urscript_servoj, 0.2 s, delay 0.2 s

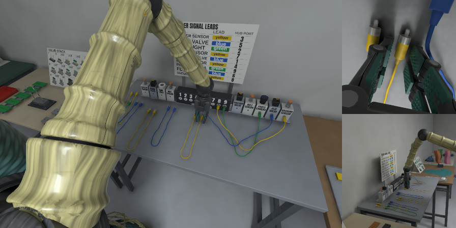R joints 117 -10 -17 93 41 -32 -36, 782 -285 19, 0 0 -100, 0 -100 0, 27. Torso joints 753. Base. Camera 114 -407 722, 64 30 -70, 37 -93 -7
servoj([2.0456, -0.1689, -0.3039, 1.6301, 0.7073, -0.5571, -0.6224])
rq_move(192)
set_torso([0.753])
set_base([0.000, 0.000, 0.0000])

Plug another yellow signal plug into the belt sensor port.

servoj([2.0463, -0.1683, -0.3029, 1.6320, 0.7078, -0.5548, -0.6234])
rq_move(255)
set_base([0.000, 0.000, -0.0003])
